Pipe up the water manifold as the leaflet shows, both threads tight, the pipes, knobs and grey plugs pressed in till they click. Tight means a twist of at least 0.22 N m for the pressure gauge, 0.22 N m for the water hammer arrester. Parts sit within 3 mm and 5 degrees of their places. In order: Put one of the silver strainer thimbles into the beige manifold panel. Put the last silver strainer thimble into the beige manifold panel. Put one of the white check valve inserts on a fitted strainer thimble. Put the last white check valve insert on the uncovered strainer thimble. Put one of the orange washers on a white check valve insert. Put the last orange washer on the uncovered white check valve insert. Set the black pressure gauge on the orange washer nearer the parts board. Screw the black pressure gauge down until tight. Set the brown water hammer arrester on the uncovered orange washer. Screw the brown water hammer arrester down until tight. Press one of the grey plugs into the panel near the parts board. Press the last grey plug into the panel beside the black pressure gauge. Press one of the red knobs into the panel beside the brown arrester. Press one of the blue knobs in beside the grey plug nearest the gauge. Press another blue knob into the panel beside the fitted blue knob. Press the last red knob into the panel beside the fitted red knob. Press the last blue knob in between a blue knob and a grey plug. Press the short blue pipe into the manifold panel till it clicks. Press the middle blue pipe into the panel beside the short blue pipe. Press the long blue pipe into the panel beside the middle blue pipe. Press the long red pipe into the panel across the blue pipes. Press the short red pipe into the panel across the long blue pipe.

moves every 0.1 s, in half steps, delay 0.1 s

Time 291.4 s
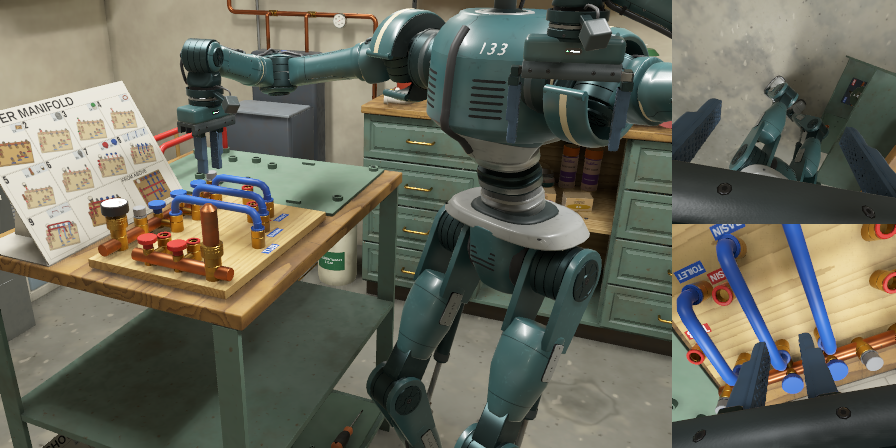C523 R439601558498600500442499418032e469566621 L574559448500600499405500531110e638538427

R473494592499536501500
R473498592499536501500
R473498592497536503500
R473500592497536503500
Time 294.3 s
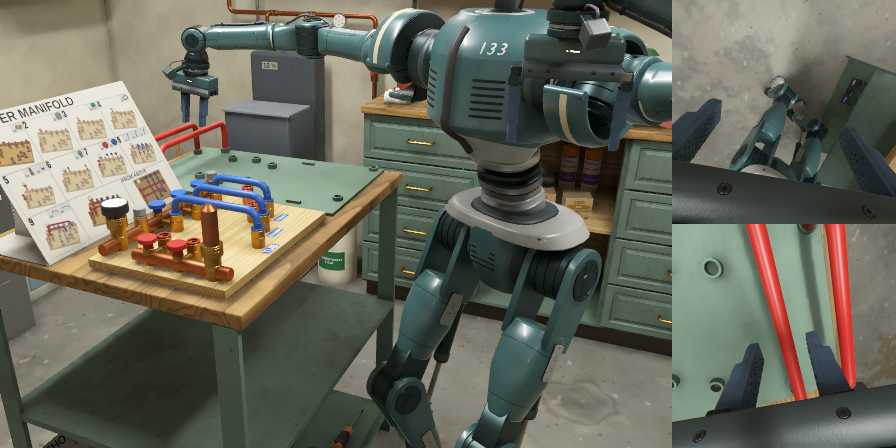C523 R409606669487599505409486540040e489550649 L574559448500600499405500531110e638538427

R496534502
R496538502
R496536502
R496528502503500500500
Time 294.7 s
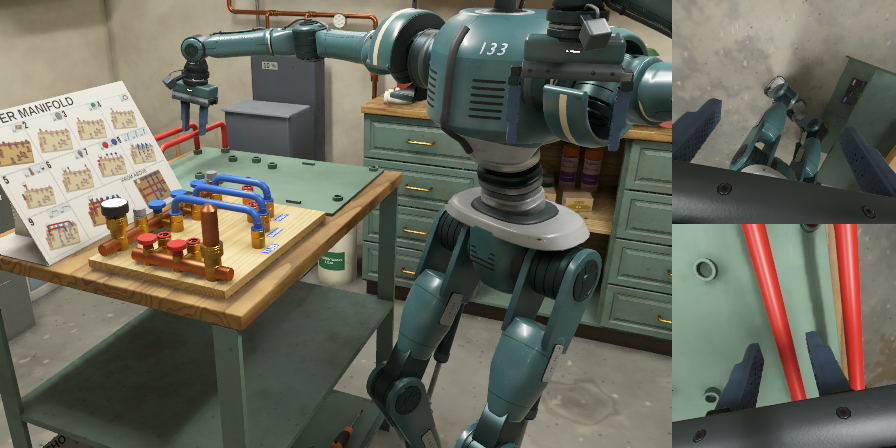C523 R408612669487599505409486539040e487551648 L574559448500600499405500531110e638538427

R497516500
R499508501
R500502500
hold
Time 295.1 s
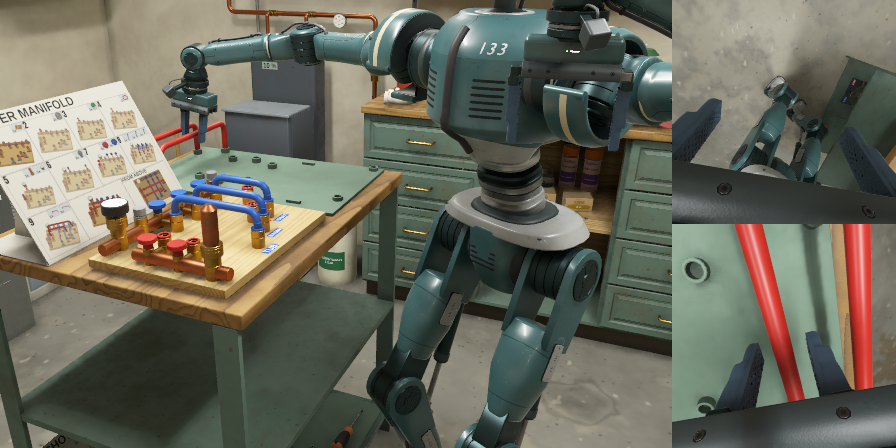C523 R407616669488599506409486539040e486553647 L574559448500600499405500531110e638538427

R500500500500500500467
hold
R500500500
hold
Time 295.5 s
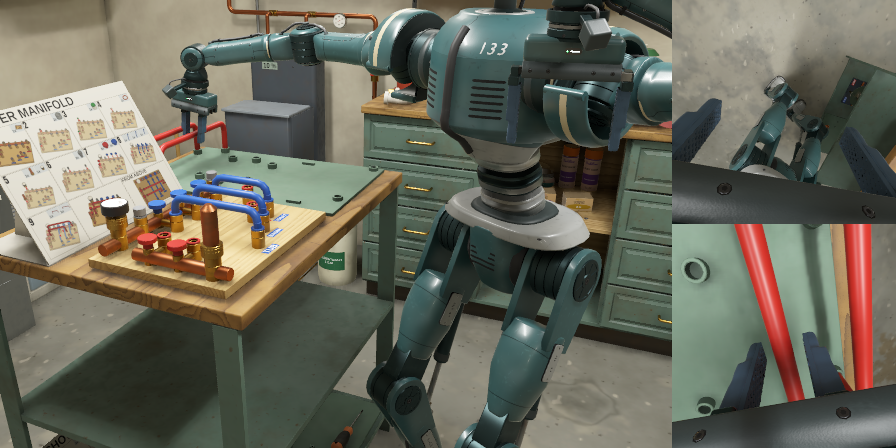C523 R407616669487599506409486539031e486553647 L574559448500600499405500531110e638538427

hold
hold
hold
hold
R500486500
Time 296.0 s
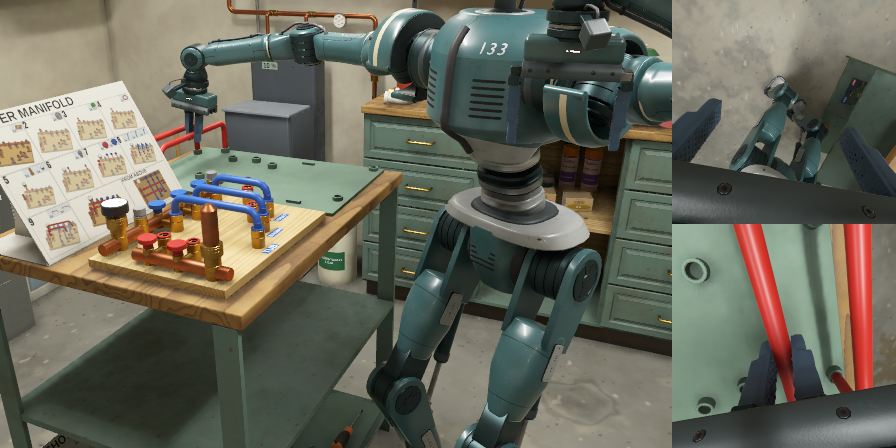C523 R407616669488599506409486539014e486553647 L574559448500600499405500531110e638538427

R501470499
R505446494
R513424485
R527412473
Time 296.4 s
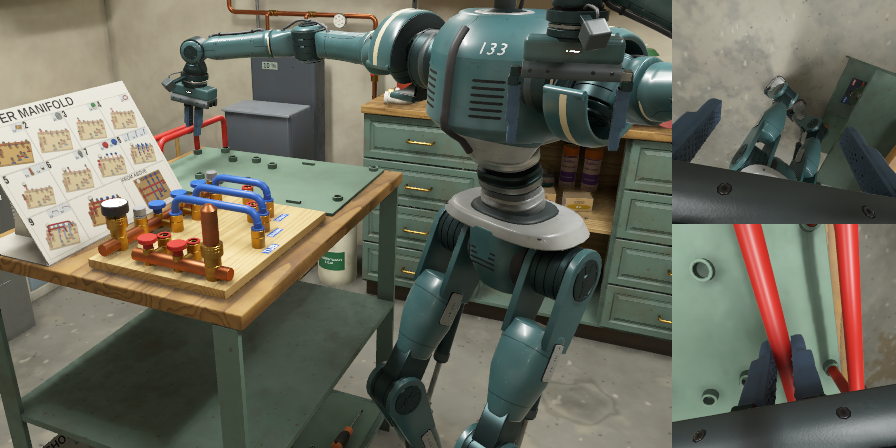C523 R408610669488599506409486539014e488551648 L574559448500600499405500531110e638538427

R541410461
R553422448
R561438439e558454528
R568462432e561464526
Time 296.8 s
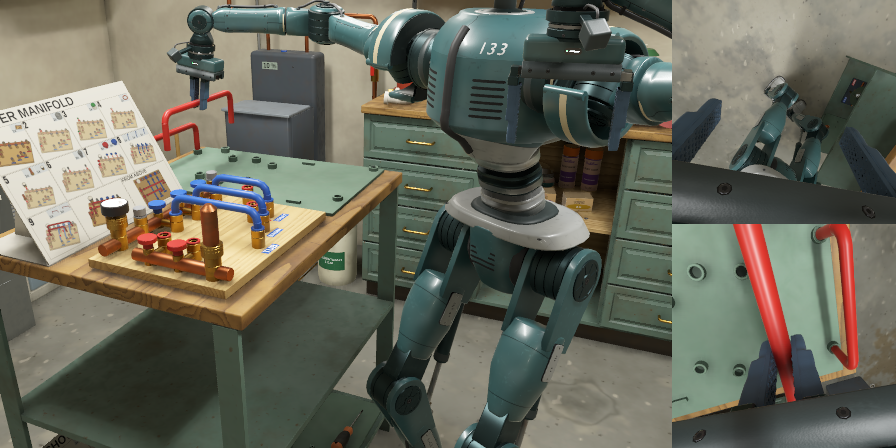C523 R416592661487599507409485539014e498540654 L574559448500600499405500531110e637538427

R573480423
R563494414
R551500406497502497500
R535502396
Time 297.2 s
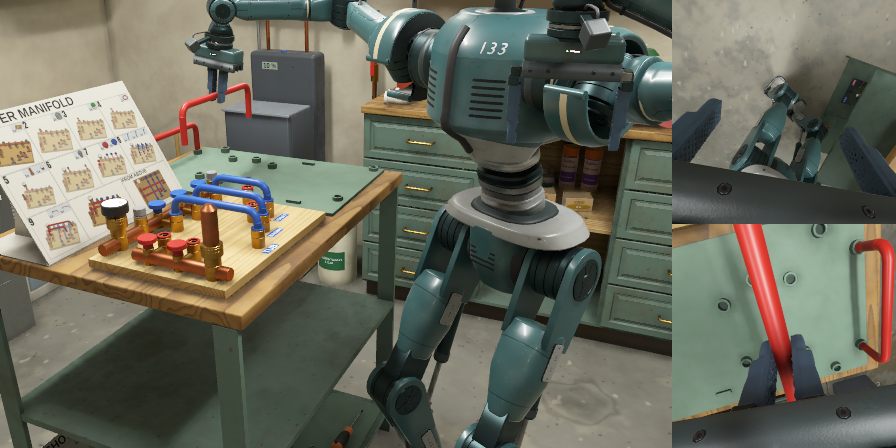C523 R430586644487599507409485540014e510533659 L574559448500600499405500531110e638538427

R523502394
R515502389
R508500391
R504500392
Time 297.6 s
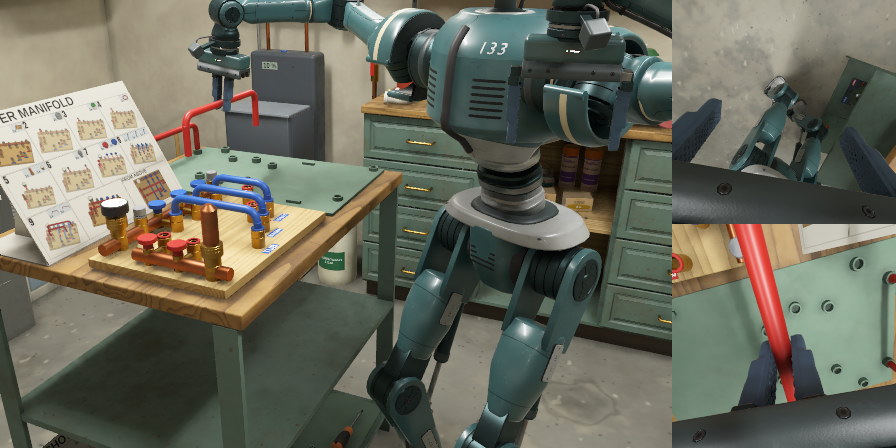C523 R436586621488599506410486540014e506535658 L574559448500600499405500531110e638538427

R502502394
R502502394
R504502392500502500500
R504504392
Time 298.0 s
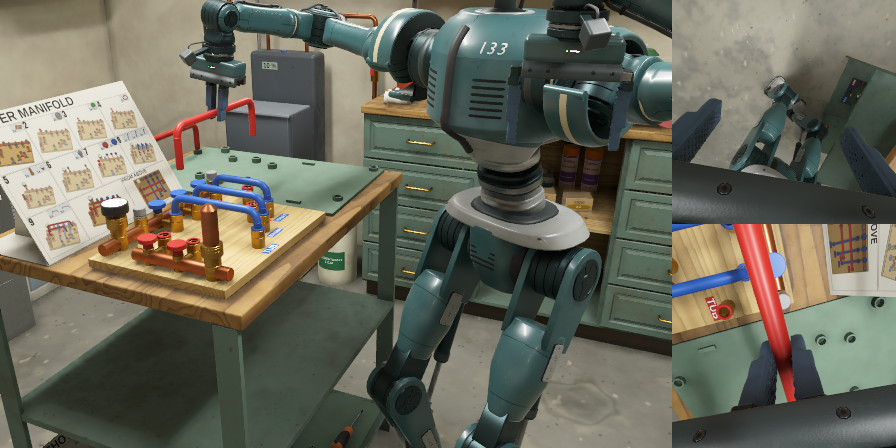C523 R436587598488599506410487540014e491546650 L574559448500600499405500531110e638538427

R504510392
R502522394497500500500e443550423
R502534399e454522431
R503544413e466510445
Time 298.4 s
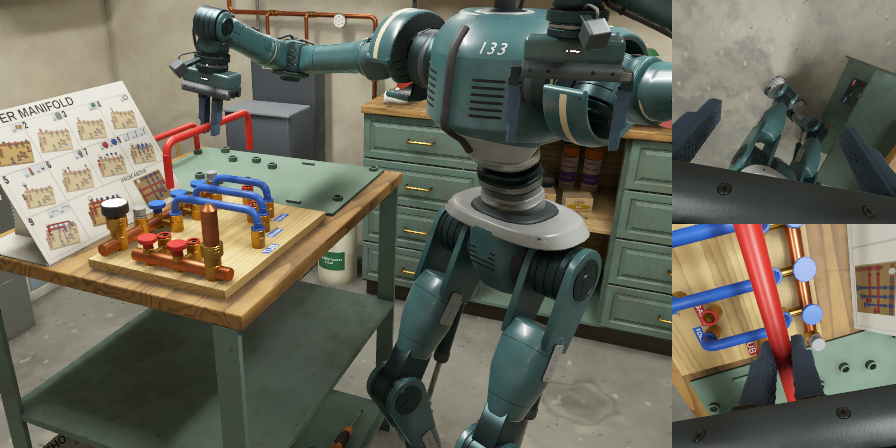C523 R437589574488599506410487542014e475561633 L574559448500600499405500531110e638538427

R504550428
R503540452
R500526473
R499512489
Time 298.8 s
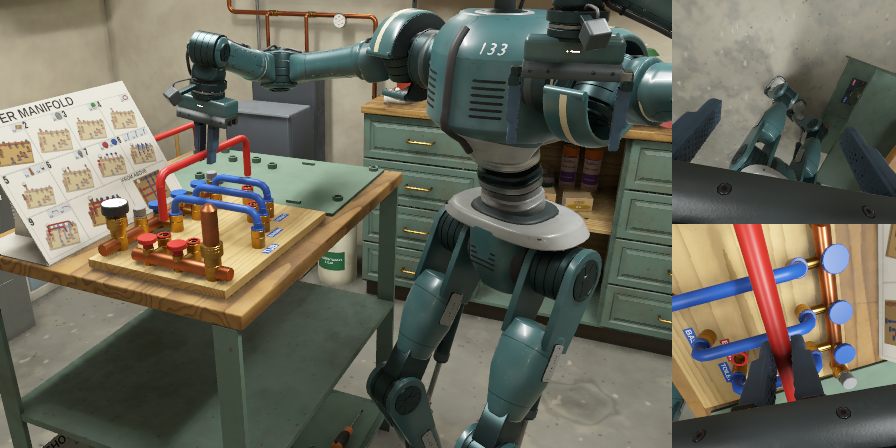C523 R437599559488599506410487542014e469565623 L574559448500600499405500531110e638538427

hold
hold
R500500500
R501504499
R500508497503500500500
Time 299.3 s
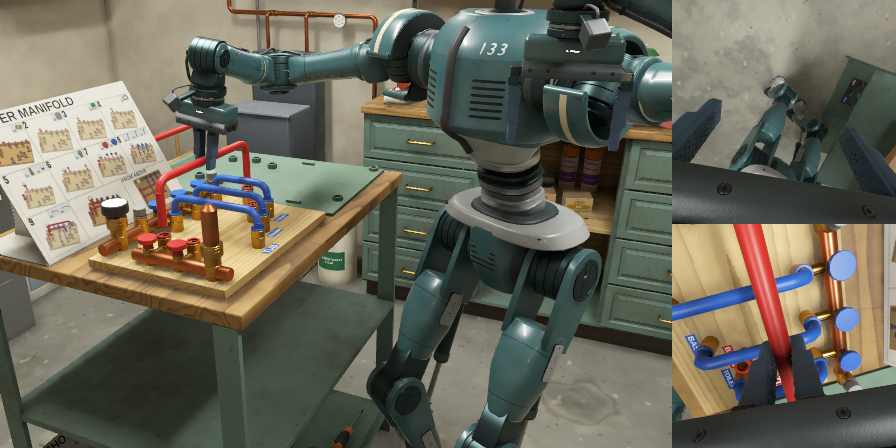C523 R437600557488599505410487542014e469566622 L574559448500600499405500531110e637538427

R500510497
R499510499
R500512500
R500512500
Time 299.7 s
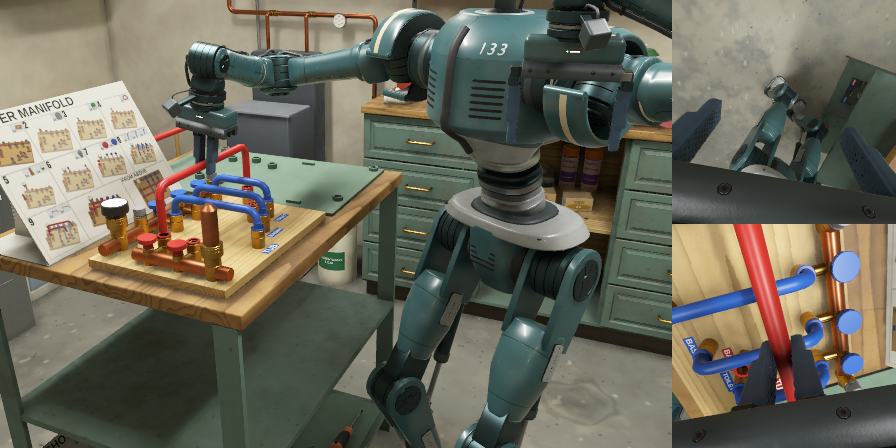C523 R437603557488599506410486541014e469566621 L574559448500600499405500531110e638538427

R500512500
R500512500
R500512500
R500510500
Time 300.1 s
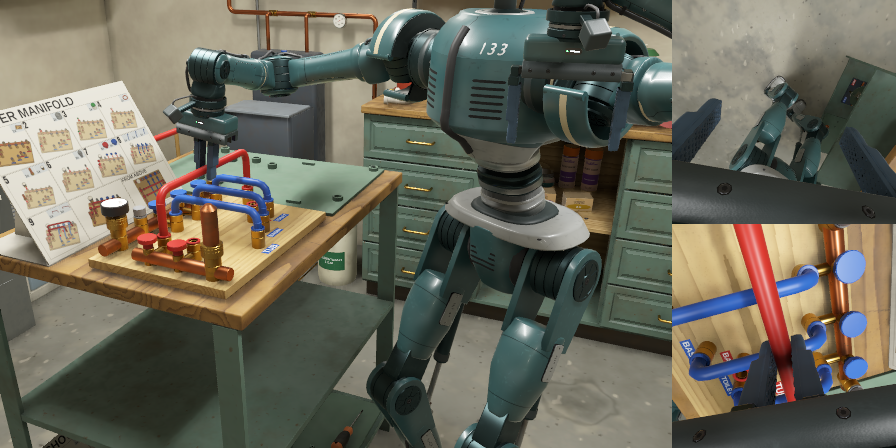C523 R437605557488599507410486541014e469567621 L574559448500600499405500531110e638538427

R500510500
R500510500
R500510500
R500512500
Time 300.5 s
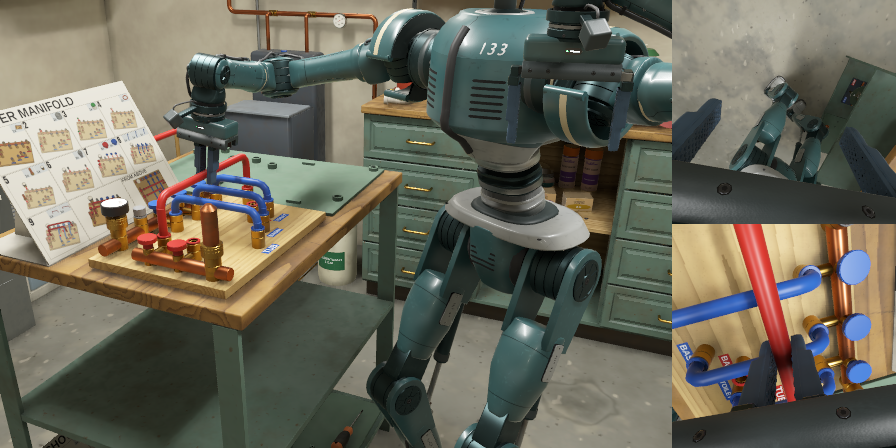C523 R437608557488599507410486541014e469568622 L574559448500600499405500531110e638538427

R500512500
R500516500
R500520500
R500526500
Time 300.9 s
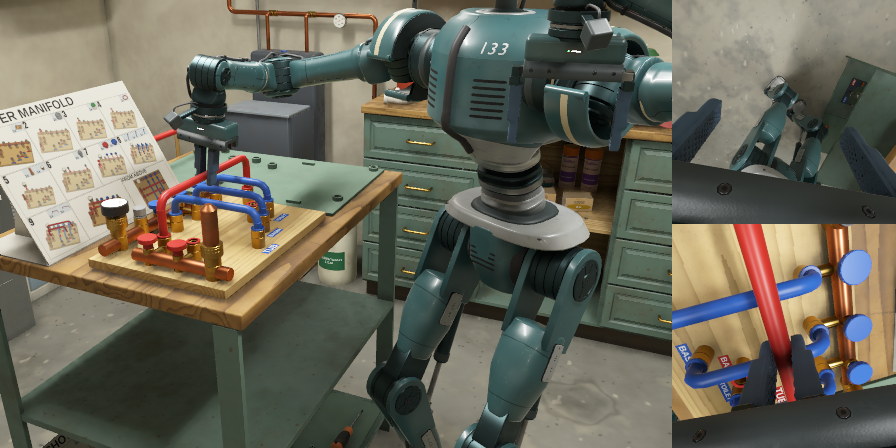C523 R437608557488599506410486541014e469568622 L574559448500600499405500531110e638538427

R500530500
R497502500500500500500
R499500499
hold
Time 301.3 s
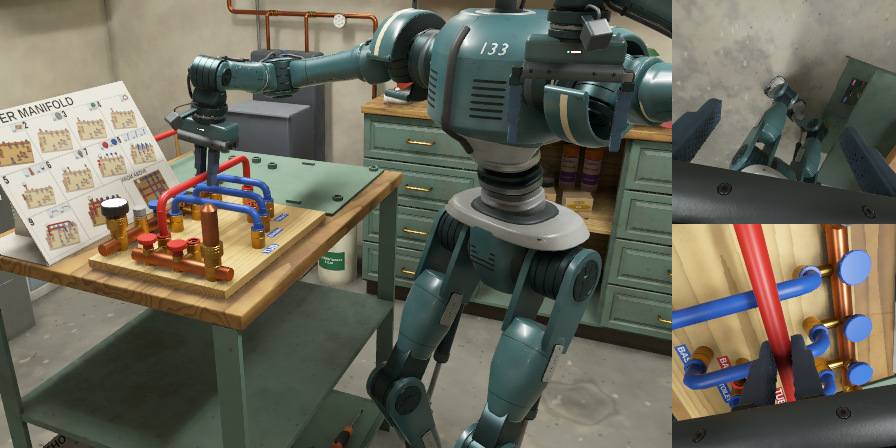C523 R437608557487599506410486541014e470568622 L574559448500600499405500531110e638538427

hold
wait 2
R501498499500500497500
R501496499
hold
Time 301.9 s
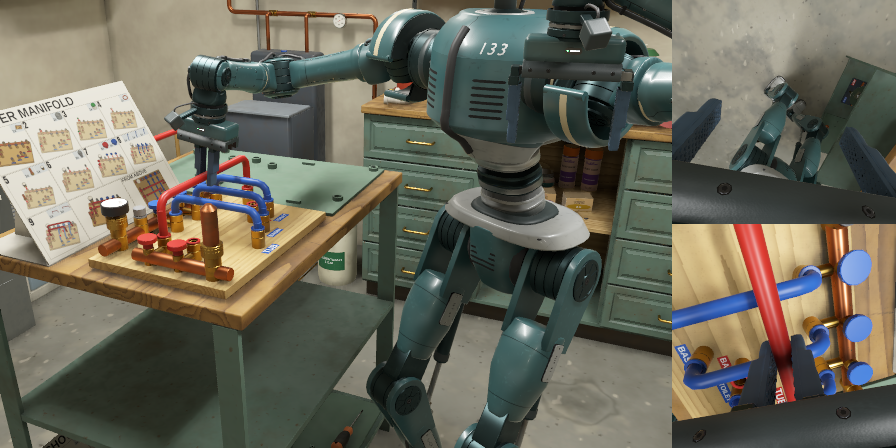C523 R437608557487599506410486541014e470568622 L574559448500600499405500531110e637538427

hold
hold
R500500500500500500500
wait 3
R500500500500500500510
hold
hold
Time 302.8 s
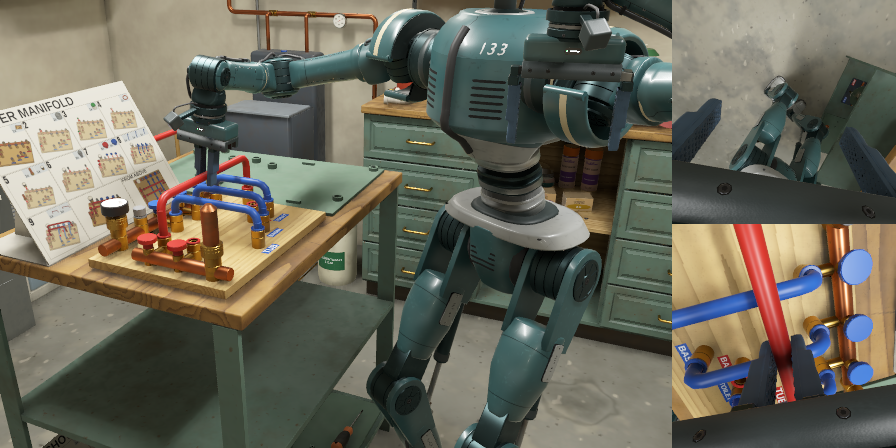C523 R437608557488599506410486541015e470568622 L574559448500600499405500531110e638538427

hold
R501494499
R503482500
R502468507
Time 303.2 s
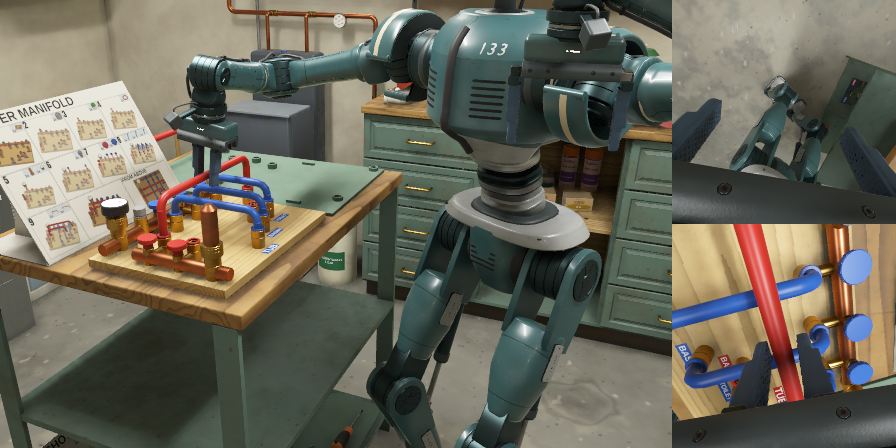C523 R437608557488599506410486541024e469568622 L574559448500600499405500531110e638538427

R494458530
R484458556501500501500
R473472581503500506500
R465486598503500508515
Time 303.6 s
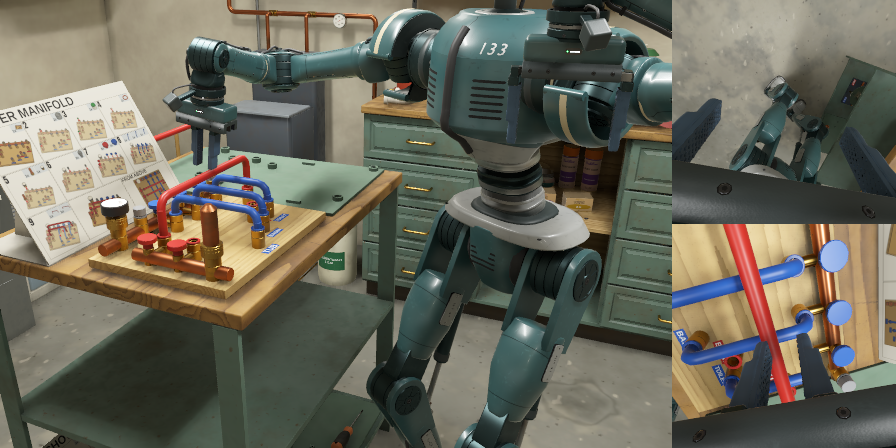C523 R436600563487599507410486541024e471564626 L574559448500600499405500531110e638538427

R462496604503500508500
R462500601505500507500
R462500601505500507500
R462498601503500508500
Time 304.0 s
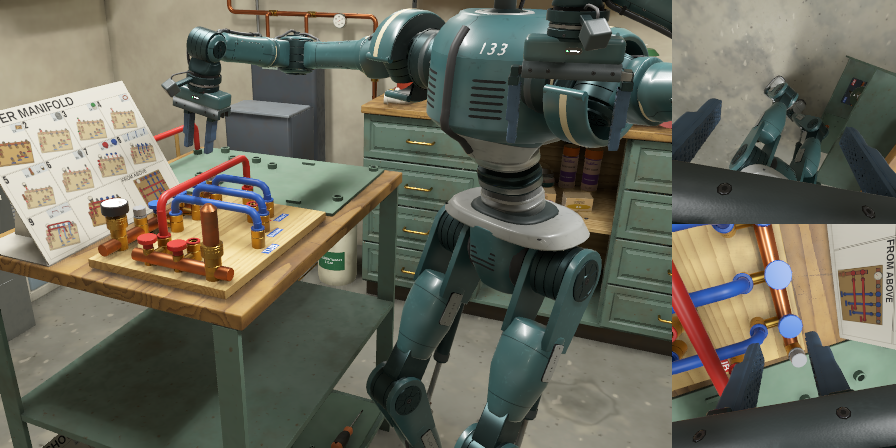C523 R428598585482598509411480541039e480557640 L574559448500600499405500531110e638538427

R462498604503498508500
R461500602503498508500
R461500602503500508500
R462500601503500508500
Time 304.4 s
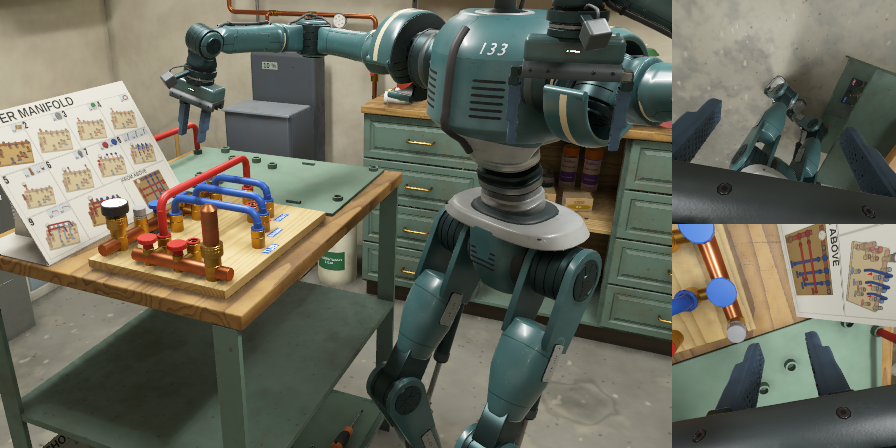C523 R420598607476596511412474539039e489548650 L574559448500600499405500531110e638538427

R462498601503500508500
R462500601503500508500e520488513
R461500602505500510500
R462500601503500508500
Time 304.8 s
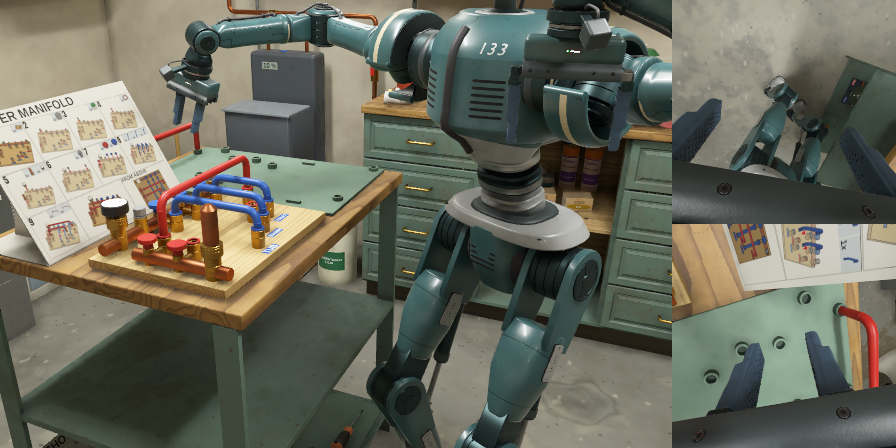C523 R412598630471595513414468539039e496543654 L574559448500600499405500531110e638538427

R462502604503500508500
R464506599503500508500
R462514598505500510500
R463522594505500507500
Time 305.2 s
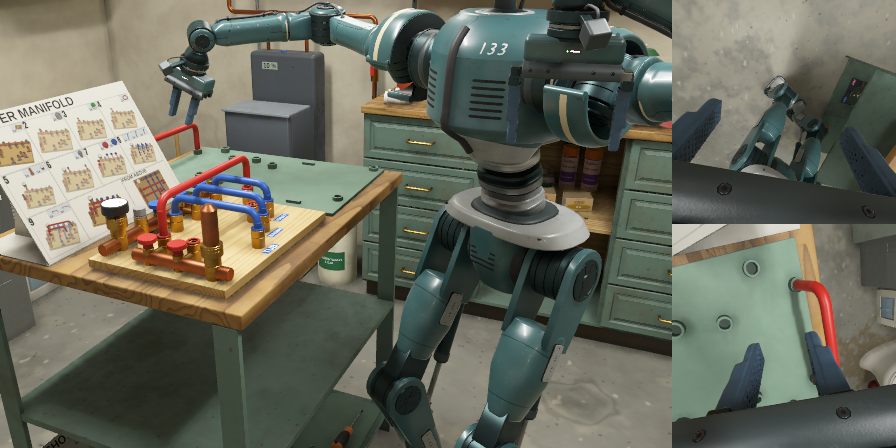C523 R404598652465592516416462538039e497543654 L574559448500600499405500531110e638538427

R469532585503500506500
R475534569
R484526545
R490516523
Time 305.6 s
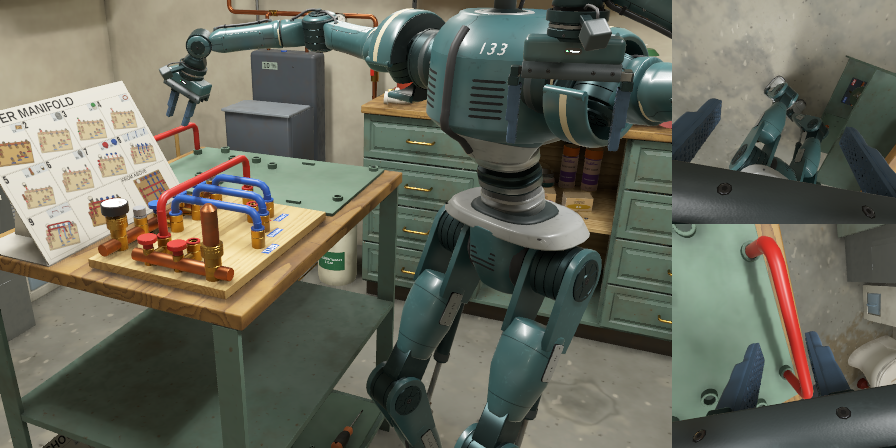C523 R397604671461590517417457537039e492547652 L574559448500600499405500531110e638538427

R495508509
hold
hold
hold
hold
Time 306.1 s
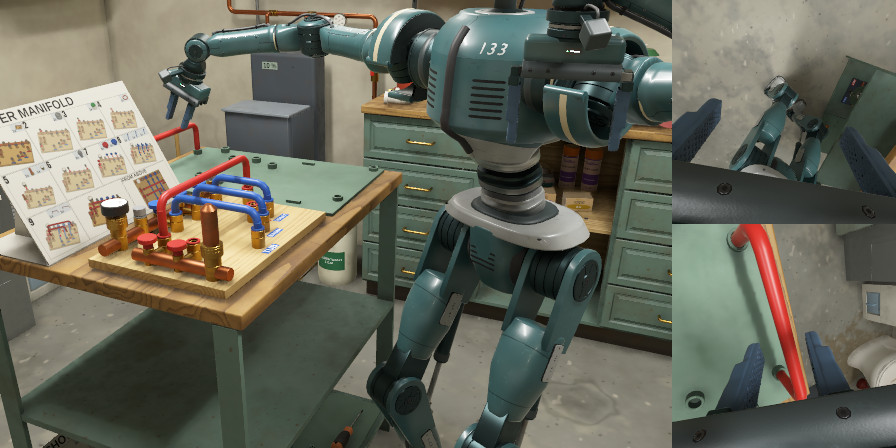C523 R396606674461590518417457537039e490549650 L574559448500600499405500531110e638538427

R497504500
R496510502
R490522502501498501500
R486532506
